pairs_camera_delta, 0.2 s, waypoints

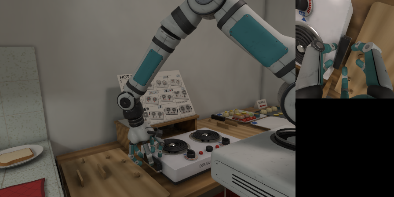R 3 232 791, 28 92 28, -96 25 15, 69, tips 0 -45 147, 39 -12 147, 25 33 147, -24 33 147, -43 -14 146. Base. Camera 446, -5 -98 -18

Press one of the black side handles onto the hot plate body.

position x=-7 y=-17 z=-5 rotation rx=-6.1 ry=-1.3 rz=+12.9 grip=-15 thumb thumb_x=+0 thumb_y=+8 thumb_z=+0 index index_x=-9 index_y=+3 index_z=+0 middle middle_x=-5 middle_y=-7 middle_z=+0 ring ring_x=+6 ring_y=-8 ring_z=+0 little little_x=+8 little_y=+3 little_z=+0 | base forward=+0 left=+0 turn_left=+0.0
